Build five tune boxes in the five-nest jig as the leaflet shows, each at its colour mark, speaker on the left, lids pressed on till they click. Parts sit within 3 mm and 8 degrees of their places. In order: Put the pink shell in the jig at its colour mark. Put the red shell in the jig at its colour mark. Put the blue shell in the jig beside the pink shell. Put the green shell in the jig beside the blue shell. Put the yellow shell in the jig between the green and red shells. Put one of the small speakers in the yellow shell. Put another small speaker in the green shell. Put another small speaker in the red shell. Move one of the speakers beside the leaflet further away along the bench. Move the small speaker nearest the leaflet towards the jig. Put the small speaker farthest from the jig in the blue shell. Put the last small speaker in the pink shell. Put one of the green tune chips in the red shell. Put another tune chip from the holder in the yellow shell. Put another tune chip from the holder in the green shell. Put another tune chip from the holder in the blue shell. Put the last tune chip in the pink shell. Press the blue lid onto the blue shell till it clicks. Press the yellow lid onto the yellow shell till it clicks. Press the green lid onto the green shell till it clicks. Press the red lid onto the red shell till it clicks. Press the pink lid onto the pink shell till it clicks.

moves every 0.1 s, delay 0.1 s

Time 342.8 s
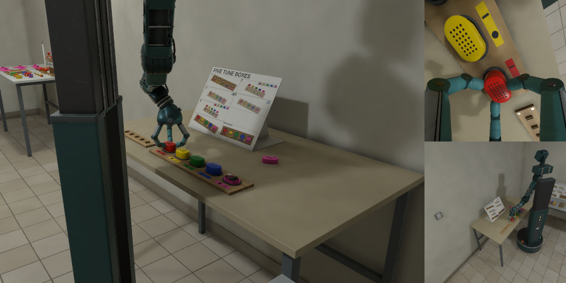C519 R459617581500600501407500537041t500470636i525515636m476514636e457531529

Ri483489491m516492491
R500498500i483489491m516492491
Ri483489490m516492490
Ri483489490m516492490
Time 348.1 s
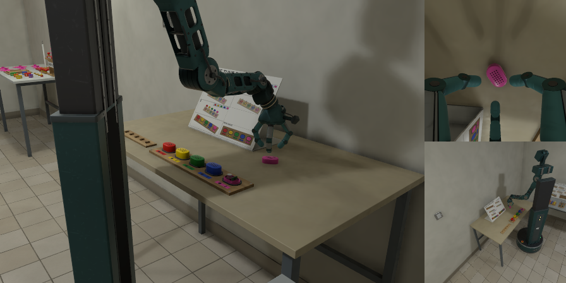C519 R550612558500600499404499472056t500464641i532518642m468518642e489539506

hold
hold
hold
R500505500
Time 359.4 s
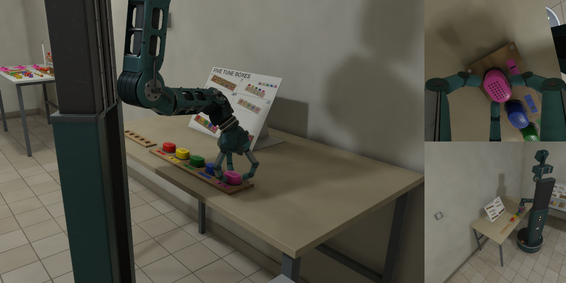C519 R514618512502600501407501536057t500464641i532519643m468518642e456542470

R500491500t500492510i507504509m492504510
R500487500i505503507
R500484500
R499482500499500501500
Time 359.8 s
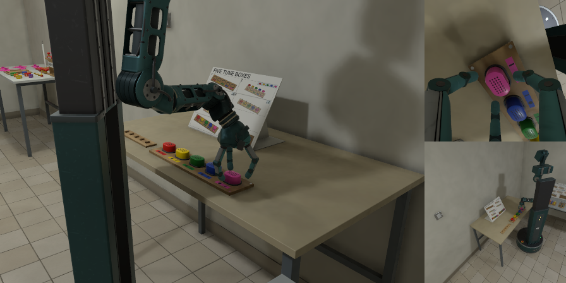C519 R514614512502600501407501536074t500456652i540523652m460523652e455541469

R500478500t500499500
R500470500
R500470500
R500478500
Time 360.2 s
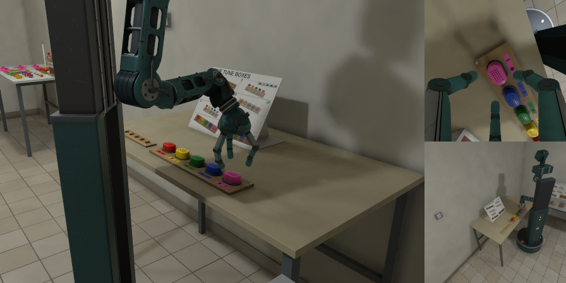C519 R514603512501600501407501536075t500455652i540523653m460523652e454541468

R500488500500500500500
hold
hold
hold
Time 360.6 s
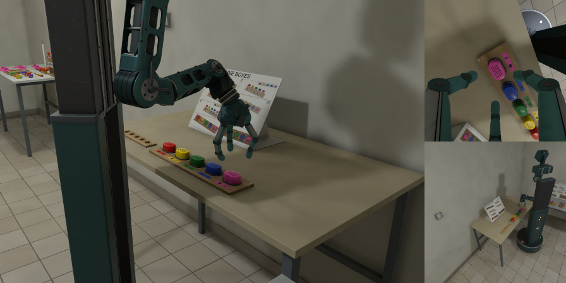C519 R514598512501600501407501536075t500455652i540523653m460523652e454541468

hold
hold
hold
hold
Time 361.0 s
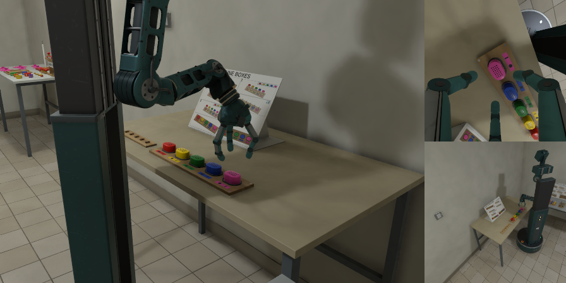C519 R514598512501600501407501536075t500455652i540523653m460523652e454541468

hold
hold
hold
hold
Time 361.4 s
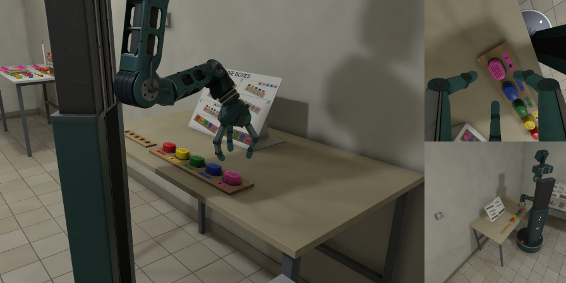C519 R514598512501600501407501536075t500455652i540523653m460523652e454541468

done
